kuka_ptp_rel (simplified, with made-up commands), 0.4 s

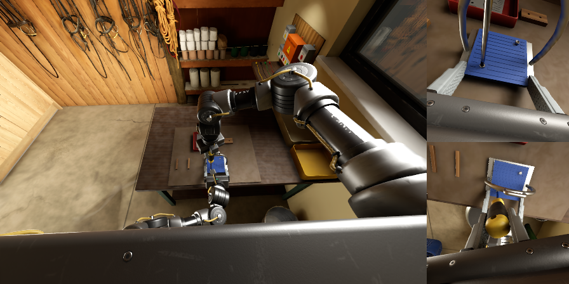R joints 85 -1 -111 86 -69 -4 -26, 474 -6 207, 0 0 -100, 41 -91 0, 32. L joints 12 -6 -79 63 61 -38 -153, 457 -33 34, 82 0 -57, 1 -100 0, 101. Torso joints 935. Base. Head -2 55. Camera 121 -3 819, 57 -2 -82, -4 -100 0

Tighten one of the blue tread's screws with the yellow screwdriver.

R: PTP_REL {A1 -0.72, A2 0.20, A3 1.71, A4 -0.40, A5 -1.76, A6 -0.50, A7 49.38}
R: GRIP(0.5)
L: PTP_REL {A1 0.06, A2 0.13, A3 -0.06, A4 0.62, A5 0.32, A6 -0.34, A7 -0.48}
L: GRIP(91.4)
SET_torso({t1 -2.3})
